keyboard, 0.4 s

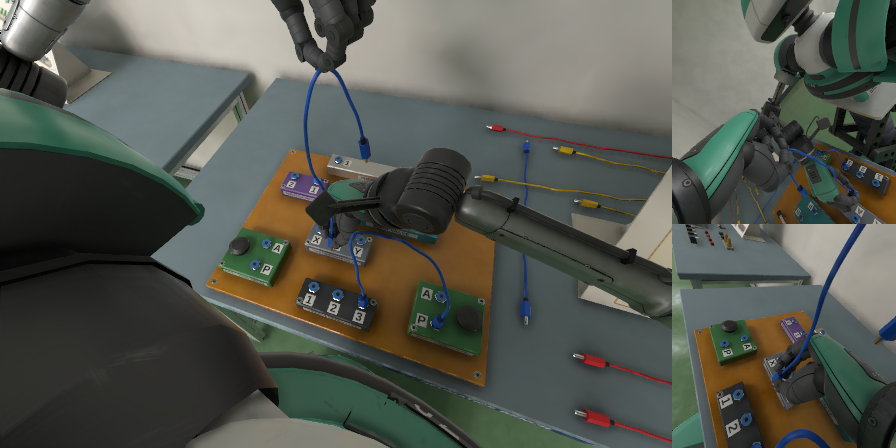R -26 396 239, -28 95 -14, -37 3 93, 5, tips 15 35 123, 24 57 125, 6 53 124, -10 40 63, -21 39 56. L -14 142 259, 20 94 -26, -57 33 75, 0, tips 18 -38 107, 20 -51 108, 7 -44 67, -10 -42 60, -21 -41 54. Base. Head 35 52. Camera 1315, -5 83 55, 100 5 0

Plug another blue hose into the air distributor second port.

R> d5 f5 s58 i1 e8 x5 thumb 1 4 -1 index -1 -3 -1 middle 0 -2 -1 ring 0 0 -2 little 0 1 -3 L> a12 f12 s42 i1 e6 j1
